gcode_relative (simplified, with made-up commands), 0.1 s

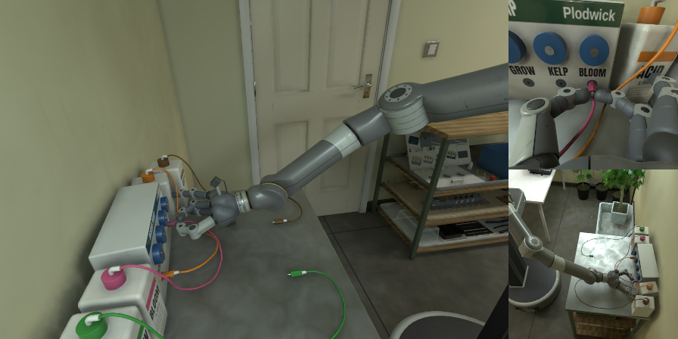R 885 -355 50, 98 -3 -17, -3 -100 0, 6, tips 0 -17 159, 30 101 173, 0 13 162, -30 101 174. Camera 769 262 509, -16 -87 -47, -98 21 -6

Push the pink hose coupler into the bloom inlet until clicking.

G91 G1 X0.8 Y0.0 Z0.1 A0.0 B0.0 C0.0 S0.0
M100 (thumb) 0.0 -8.9 4.3
M100 (index) 0.0 5.9 -3.0
M100 (middle) 0.0 12.5 7.1
M100 (ring) 0.0 3.5 -2.7
